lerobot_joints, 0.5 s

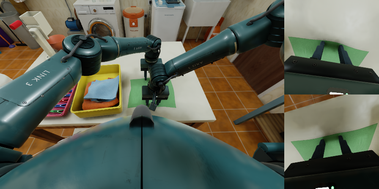R joints 103 17 -126 112 -95 54 -87, 375 -53 895, 7 2 -100, -2 100 2, 42. L joints 85 -10 -112 39 -74 74 49, 549 -49 894, -4 -1 -100, 2 -100 1, 42. Torso joints 441. Base. Head 0 55. Camera 101 0 1358, 57 0 -82, 0 -100 0
{"right_j1.pos": 102.9, "right_j2.pos": 17.2, "right_j3.pos": -126.3, "right_j4.pos": 112.5, "right_j5.pos": -95.3, "right_j6.pos": 54.4, "right_j7.pos": -87.1, "right_grip.pos": 38, "left_j1.pos": 85.3, "left_j2.pos": -10.3, "left_j3.pos": -112.0, "left_j4.pos": 39.1, "left_j5.pos": -74.2, "left_j6.pos": 74.2, "left_j7.pos": 48.8, "left_grip.pos": 38, "t1.pos": 441.3, "forward.pos": 0.0, "left.pos": 0.0, "turn_left.pos": 0.0, "pan.pos": -0.1, "tilt.pos": 55.0}

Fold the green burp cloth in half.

{"right_j1.pos": 102.3, "right_j2.pos": 17.1, "right_j3.pos": -126.6, "right_j4.pos": 111.9, "right_j5.pos": -95.6, "right_j6.pos": 54.1, "right_j7.pos": -87.3, "right_grip.pos": 38, "left_j1.pos": 84.7, "left_j2.pos": -10.8, "left_j3.pos": -112.2, "left_j4.pos": 38.0, "left_j5.pos": -74.3, "left_j6.pos": 74.1, "left_j7.pos": 48.3, "left_grip.pos": 36, "t1.pos": 440.8, "forward.pos": 0.0, "left.pos": 0.2, "turn_left.pos": 0.0, "pan.pos": -0.2, "tilt.pos": 55.0}
